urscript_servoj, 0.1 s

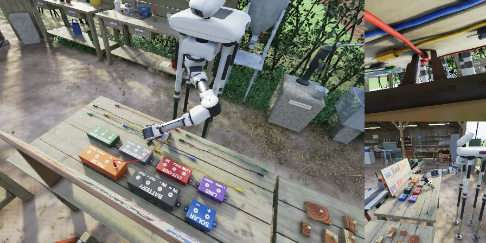R joints -42 93 116 101 -122 -99 -43, 563 -10 15, -74 13 -66, -17 -99 0, 21. Torso joints 661. Base. Camera 1208 311 854, -67 -24 -71, -42 90 9
servoj([-0.7311, 1.6217, 2.0288, 1.7578, -2.1380, -1.7217, -0.7515])
rq_move(205)
set_torso([0.661])
set_base([0.000, 0.000, 0.0000])

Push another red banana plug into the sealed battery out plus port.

servoj([-0.7298, 1.6163, 2.0337, 1.7566, -2.1330, -1.7171, -0.7514])
rq_move(254)
set_base([0.000, 0.000, 0.0003])
